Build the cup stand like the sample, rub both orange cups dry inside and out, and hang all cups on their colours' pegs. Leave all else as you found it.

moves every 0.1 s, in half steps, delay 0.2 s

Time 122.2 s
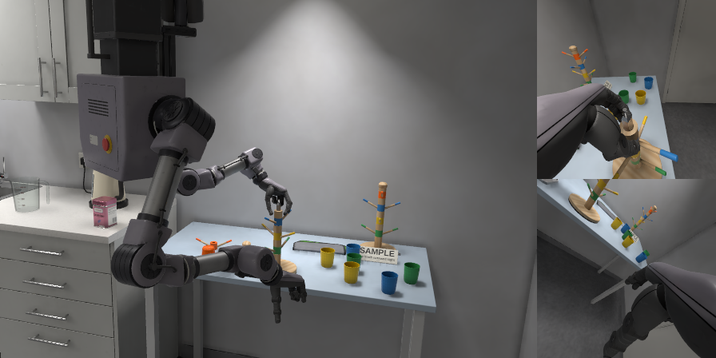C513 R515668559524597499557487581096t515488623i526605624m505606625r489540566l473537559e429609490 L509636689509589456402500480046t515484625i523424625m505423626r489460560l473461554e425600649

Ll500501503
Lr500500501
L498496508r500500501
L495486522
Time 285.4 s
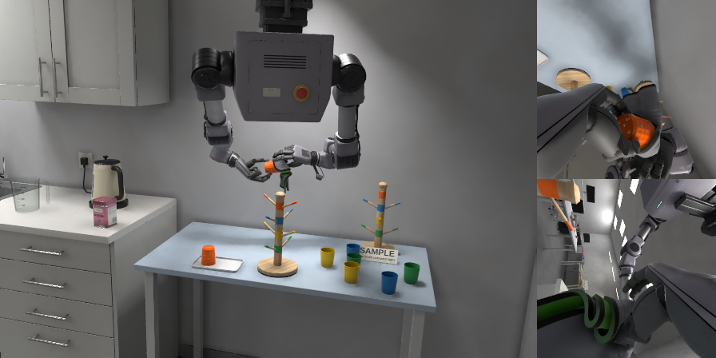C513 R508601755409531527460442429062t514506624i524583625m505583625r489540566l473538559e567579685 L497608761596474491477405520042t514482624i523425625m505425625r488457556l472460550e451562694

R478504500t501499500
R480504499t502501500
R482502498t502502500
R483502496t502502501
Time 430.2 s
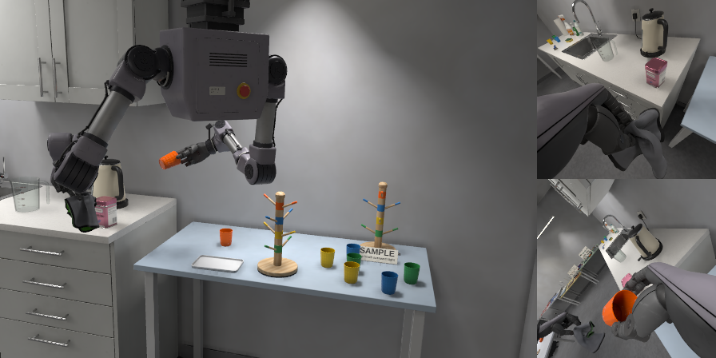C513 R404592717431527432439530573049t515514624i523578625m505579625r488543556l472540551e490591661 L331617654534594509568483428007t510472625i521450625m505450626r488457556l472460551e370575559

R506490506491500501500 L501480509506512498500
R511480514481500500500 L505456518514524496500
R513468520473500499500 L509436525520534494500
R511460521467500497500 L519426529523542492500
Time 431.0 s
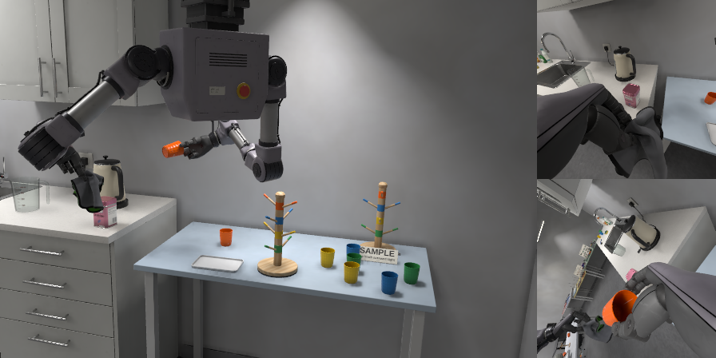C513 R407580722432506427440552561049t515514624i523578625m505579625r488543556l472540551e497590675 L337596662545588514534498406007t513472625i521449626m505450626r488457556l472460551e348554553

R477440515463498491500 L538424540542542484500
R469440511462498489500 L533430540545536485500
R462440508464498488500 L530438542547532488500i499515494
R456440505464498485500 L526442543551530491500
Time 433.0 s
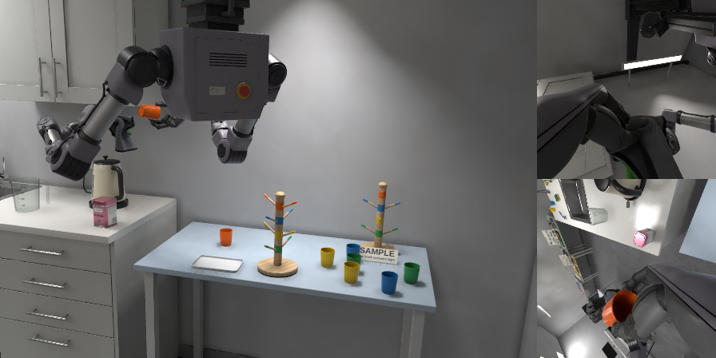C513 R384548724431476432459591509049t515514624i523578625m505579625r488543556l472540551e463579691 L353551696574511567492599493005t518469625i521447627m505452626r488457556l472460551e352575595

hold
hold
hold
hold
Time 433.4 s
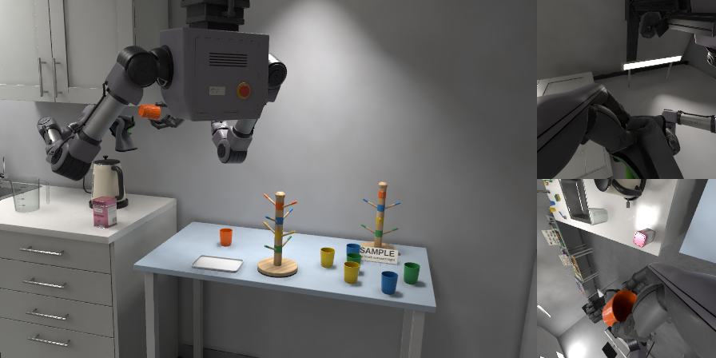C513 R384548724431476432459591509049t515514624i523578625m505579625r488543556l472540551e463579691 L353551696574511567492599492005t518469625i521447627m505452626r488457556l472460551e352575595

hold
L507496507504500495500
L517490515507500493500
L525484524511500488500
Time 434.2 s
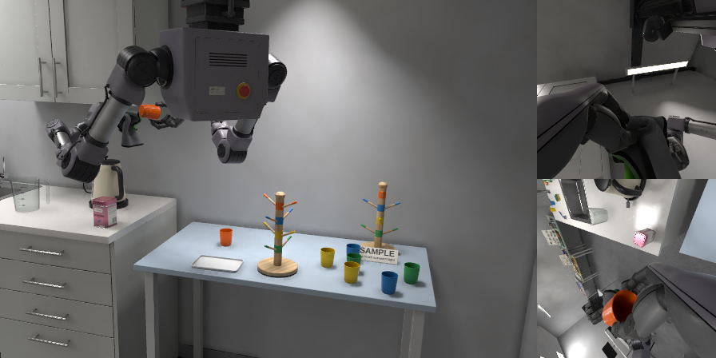C513 R384548724431476432459591509049t515514624i523578625m505579625r488543556l472540551e463579691 L359547702574498567501600501005t518469625i521446627m505452626r488457556l472460551e359579602

L524486522507500493500
L519488519
L518490517
L516492513
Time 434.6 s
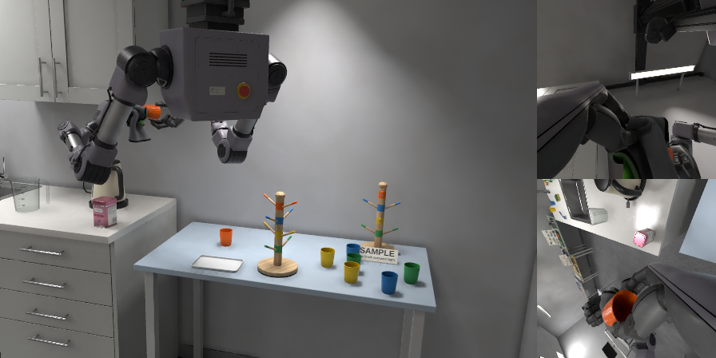C513 R384548724431476432459591509049t515514624i523578625m505579625r488543556l472540551e463579691 L365543707574491567507600506005t518469625i521446627m505452626r488457556l472460551e364582608

Rt503527495i500486497m499487498 L515494512
L511496510
L508498509
L506498506
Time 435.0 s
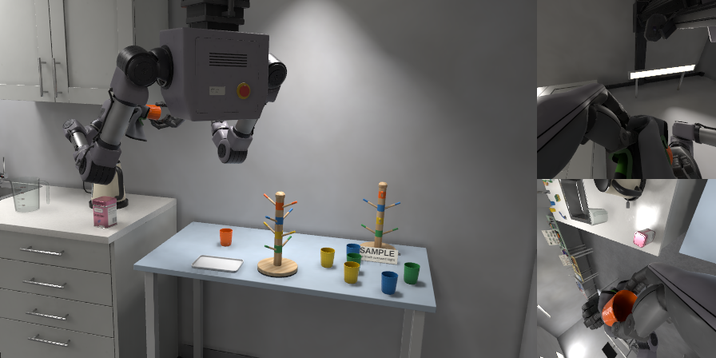C513 R384548724431476432459591509049t515514624i523578625m505578626r488543556l472540551e464579691 L367542709574491567506600506005t518469625i521446627m505451626r488457556l472460551e366582610

hold
hold
hold
hold
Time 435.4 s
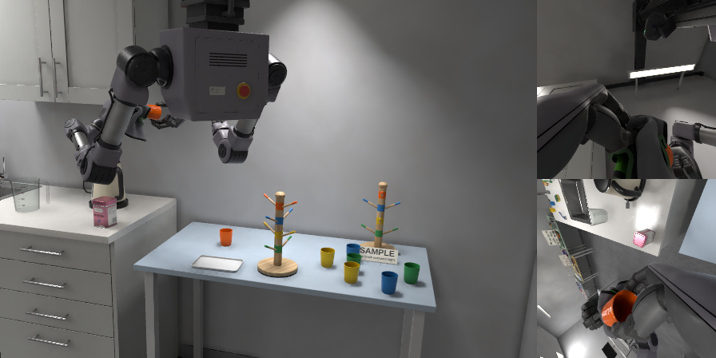C513 R385549724431476432459591509049t515513624i523577625m505578626r488543556l472540551e464579692 L367542709574492567506600506005t518469625i521446627m505451626r488457556l472460551e366582610

L501496504
L501494504
L501492502
L506494498
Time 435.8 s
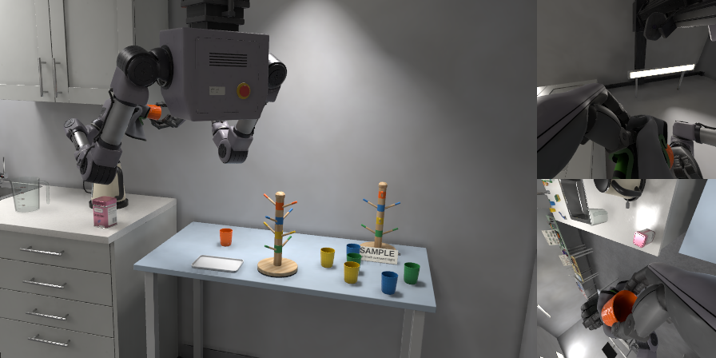C513 R384548724431476432459591509049t515513624i523577625m505578626r488543556l472540551e464579692 L367541710574492567506600506005t518469625i521446627m505451626r488457556l472460551e366582611

L508498495
L511504491
L509510492
L504514495
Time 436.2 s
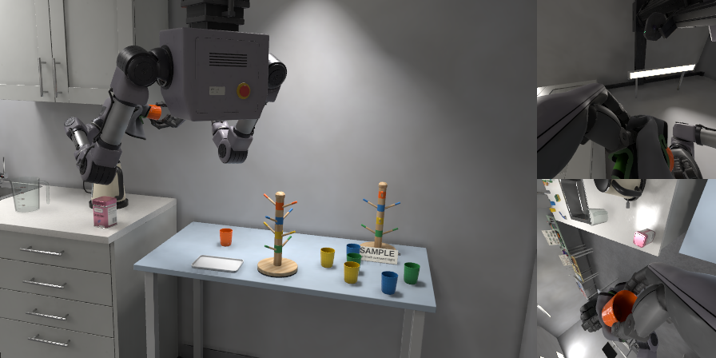C513 R384548724431476432459591509049t515513624i523577625m505578626r488543556l472540551e464579692 L368541708574492567506600506005t518469625i521446627m505451626r488457556l472460551e366583609

L498516501
L495516508
L490510514
L486502519
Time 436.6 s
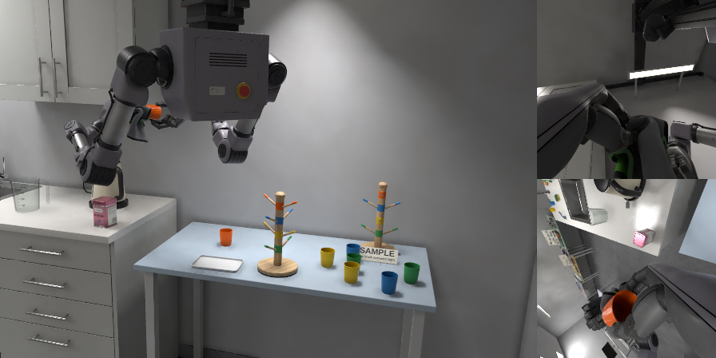C513 R384549724431476432460591509049t515513624i523577625m505578626r488543556l472540551e464579692 L368544708574491567506600506005t518469625i521446627m505451626r488457556l472460551e367583609

L486492519
L492482517
L500476507
L507472500
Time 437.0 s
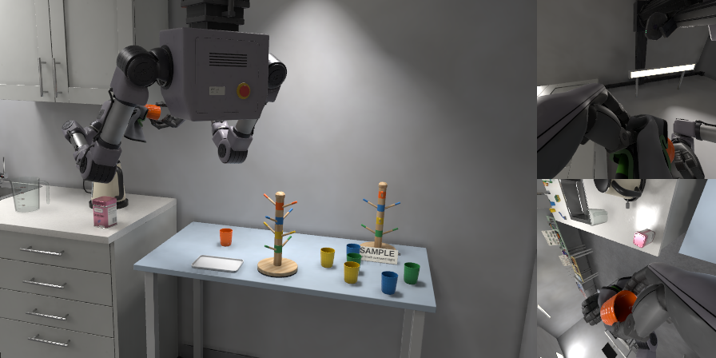C513 R384548724431476432460591509049t515513624i523577625m505578626r488543556l472540551e464579691 L365543711574491567506600506005t518469625i521446627m505451626r488457556l472460551e365581613

L514480489
L520490482
L520502480
L519512481
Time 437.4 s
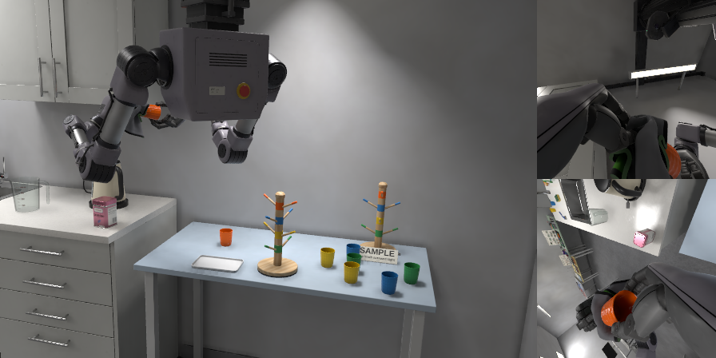C513 R384548724431476432459591509049t515513624i523577625m505578626r488543556l472540551e464579691 L367539710574492567506600506005t518469625i521446627m505451626r488457556l472460551e365582611

L510522486
L503528493
L494526506
L488522515
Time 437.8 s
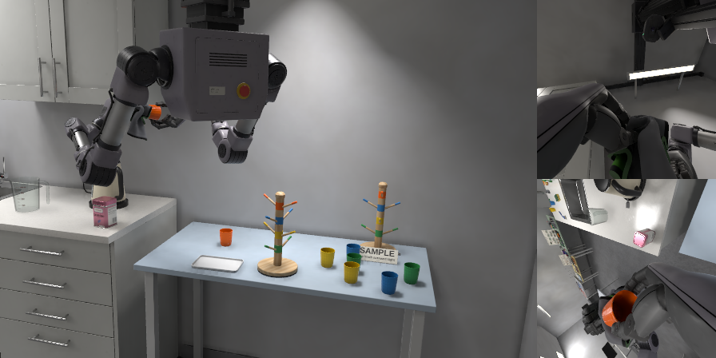C513 R384549724431476432459591509049t515513624i523577625m505578626r488543556l472540551e464579691 L369542707574491567506600506005t518469625i521446627m505451626r488457556l472460551e367583607

Ri500487498m499488496 L484510520
L483500521
L487488520
L493480514
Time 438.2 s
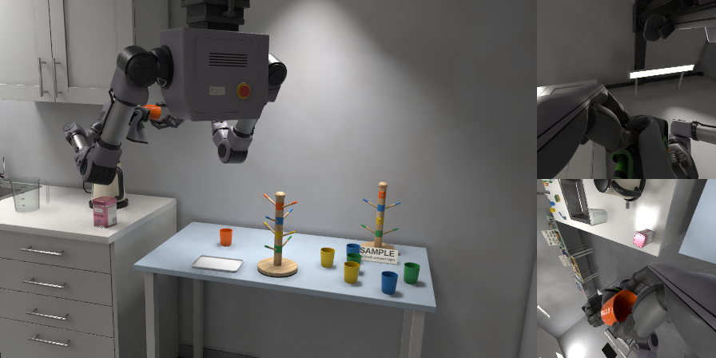C513 R384549724431476432460591510049t515513624i523577625m505578626r488543556l472540551e463579691 L366545710574491567506600506005t518469625i521446627m505451626r488457556l472460551e366582611

L502476506
L508476497
L514484489
L518492484
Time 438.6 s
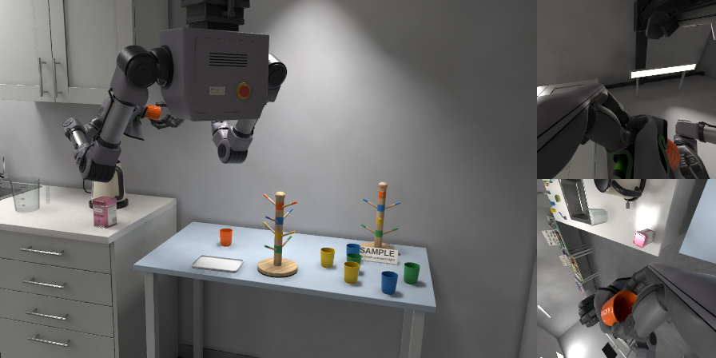C513 R384548724431476432459591509049t515513624i523577625m505578625r488543556l472540551e463579691 L366540711574491567506600506005t518469625i521446627m505451626r488457556l472460551e365581612

L518502484
L513512487
L506518491
L501520497
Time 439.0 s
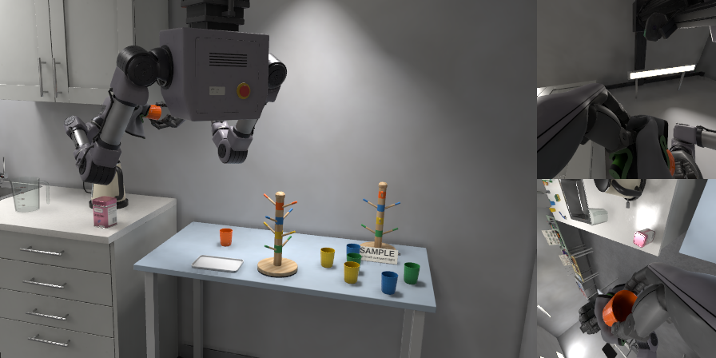C513 R384549724431476432459591509049t515513624i523577625m505578625r488543556l472540551e464579691 L368540708574491567506600506005t518469625i521446627m505451626r488457556l472460551e366583609

L496518505
L492512510
L490504514
L492498513
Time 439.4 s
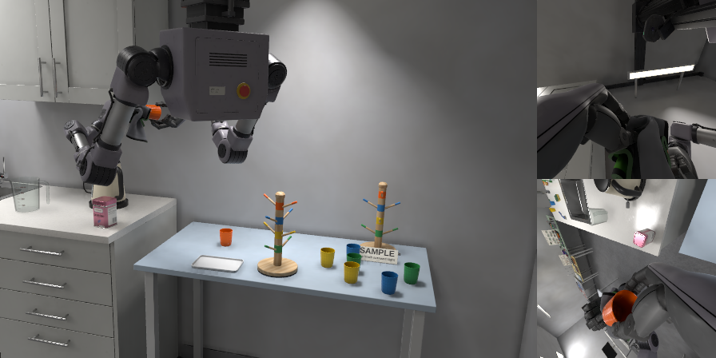C513 R384549724431476432460591509049t515513624i523578625m505578625r488543556l472540551e463579691 L367543708574491567507600506005t518469625i521446627m505451626r488457556l472460551e367583609

L495494510
L497490507
hold
L501496502
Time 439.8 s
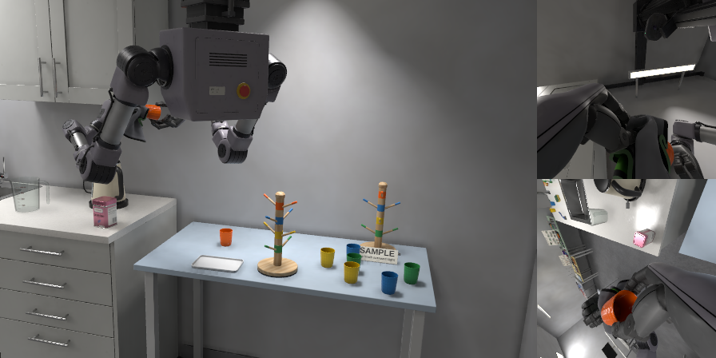C513 R384548724431476432460591509049t515513624i523578625m505578625r488543556l472540551e463579691 L366542710574491567506600506005t518469625i521446627m505451626r488457556l472460551e366582611

hold
hold
hold
L503490501496500505500
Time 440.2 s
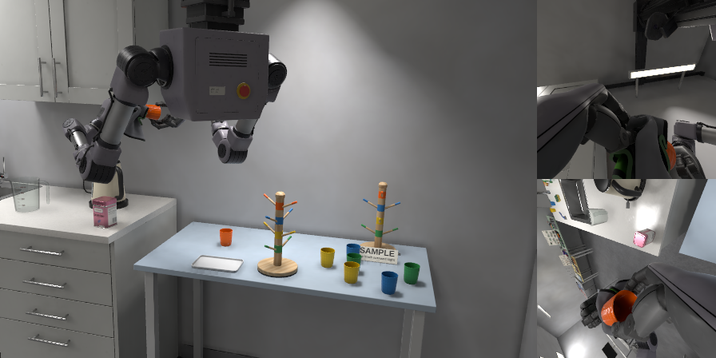C513 R384548724431476432459591509049t515513624i523577625m505578625r488543556l472540551e463579691 L366542710574491567506600506005t518469625i521446627m505451626r488457556l472460551e365582611

L506478501490500511500
L508468502483500518500
L512464504479500523500
L517462508474498529500
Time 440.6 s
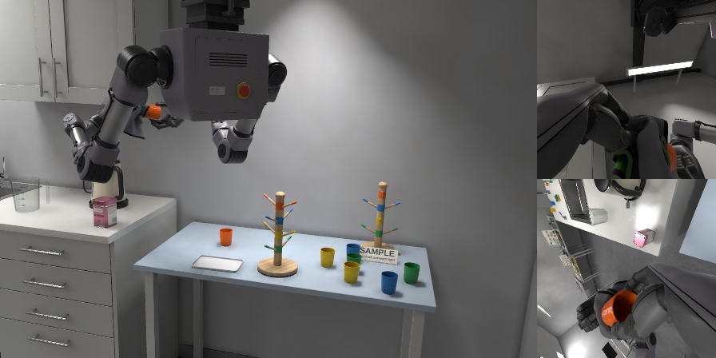C513 R384548724431476432459591509049t515513624i523577625m505578625r488543556l472540551e463579691 L367539710574501567499600499005t518469625i521447627m505452626r488457556l472460551e363581610

L520462513471498533500
L524466515469500537500
Rt502527494i500488498m499487497 L525472520467500538500
L527476523466498536500t499475491
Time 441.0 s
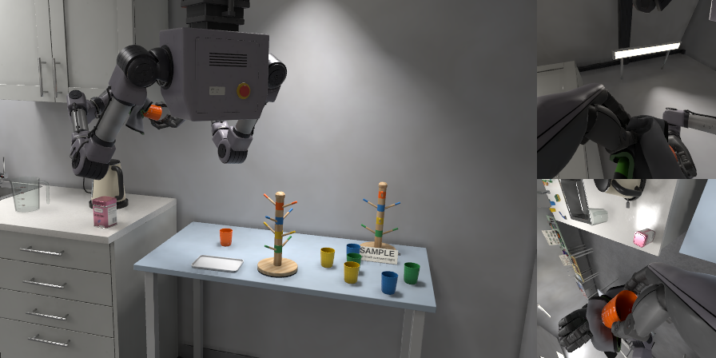C513 R384549724431476432459591509048t515514624i523577625m505578625r488543556l472540551e463579691 L370532712571531564477595479005t518471625i521448626m505453625r488457556l472460551e360578614

L527484523470498531500
L527488523475498528500
Ri500488498m499487497 L525492524479500523500
Ri500488498m499487497 L524496522483500518500
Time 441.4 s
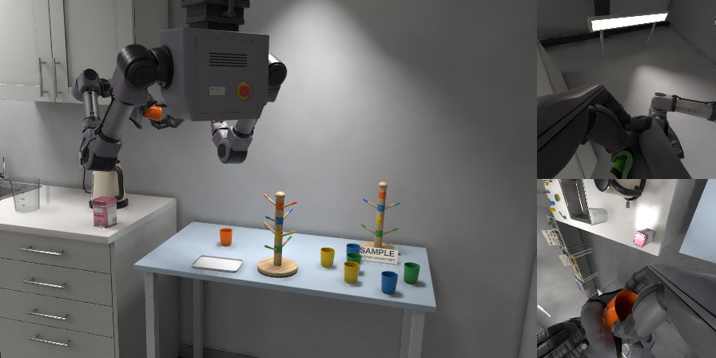C513 R384548724431476432459591509048t515515624i523577625m505578625r488543556l472540551e463579691 L375530717560559555457581460005t518471625i521448626m505453625r488457556l472460551e364575630

Ri500488498m499487497 L523500521488500515500
Rt502526495i500488498m499487497 L519502514494500509500
Ri500488498m499487497 L512504511496500505500
Rt502528494i499486498m500484496 L506504506
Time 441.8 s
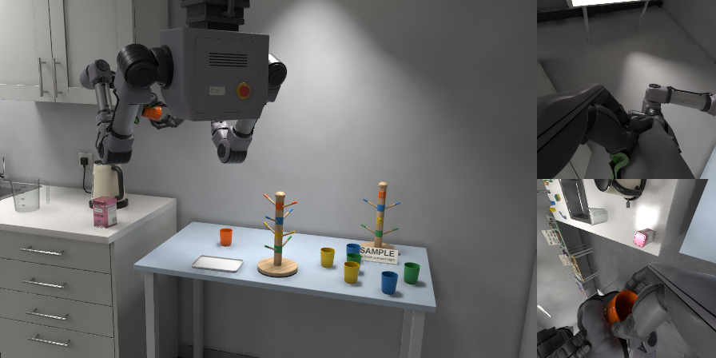C513 R384548724431476432459591509048t515515624i523577625m505579625r488543556l472540551e463579691 L380530721553569549449572453005t518471625i521449626m505454625r488457556l472460551e372572642

L505502504
hold
hold
hold
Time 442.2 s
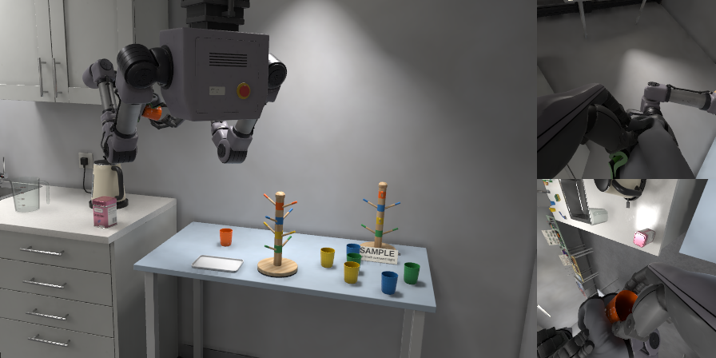C513 R384548724431476432459591509048t514515624i523577625m505578625r488543556l472540551e463579691 L381530721552570548448571453005t518471625i521449626m505454625r488457556l472460551e374572644

hold
L500504500
L499508498
L499512498
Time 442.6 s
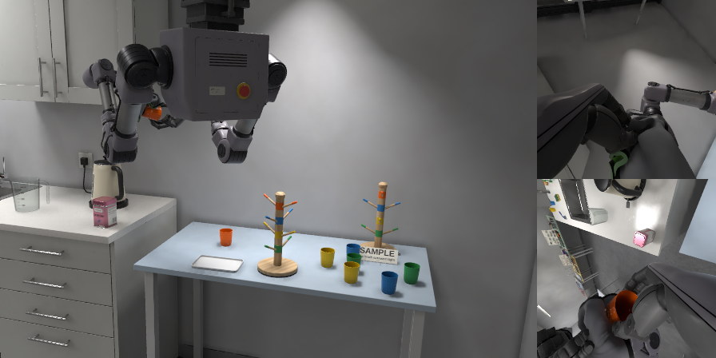C513 R384548724431476432459591509048t514515624i523577625m505578625r488543556l472540551e463579691 L381530721552570548448571453005t518471625i521449626m505454625r488457556l472460551e374572644

L497512499
L498514501t500474491
L498514501
R500500500 L501496502
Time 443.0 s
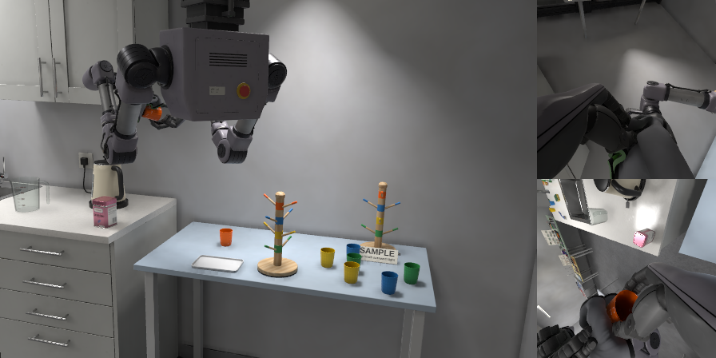C513 R384549724431476432460591509048t514515624i523577625m505579625r488543556l472540551e463579691 L380532721553570548448571453005t518471625i521449626m505454625r488457556l472460551e374573642

hold
hold
L502504499m500509495
hold
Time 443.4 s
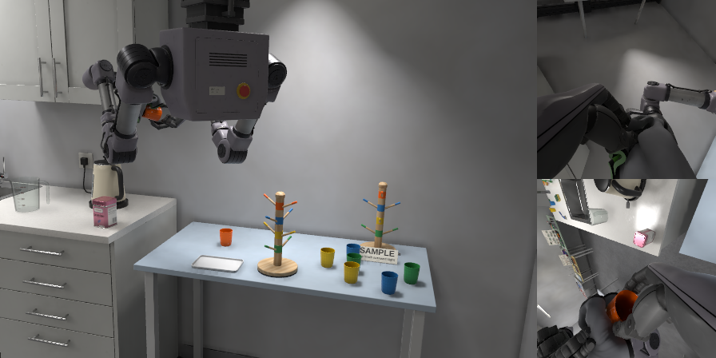C513 R384549724431476432459591509048t514515624i523577625m505579625r488543556l472540551e463579691 L381531721552570548448571453005t518471625i521449626m505454625r488457556l472460551e374573643

hold
hold
hold
R500498500504500502500 L498504504496500498500
R499498498510502508500 L493506507490500492500
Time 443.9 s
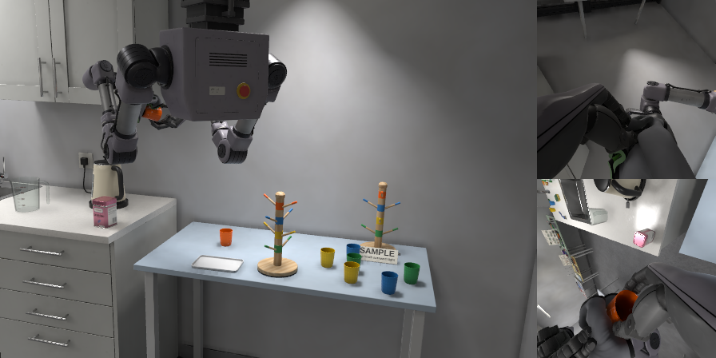C513 R384549724431476432459591509048t514515624i523577625m505579625r488543556l472540551e463579691 L381532721553570548448571453005t518471625i521449626m505454625r488457556l472460551e374573643

R497498499518504517500 L488508510482498483500
R497498499527506523500 L483510514475496476500
R499498498535506532500 L480512520465496468500
R499496498541506538500 L475514524459494462500
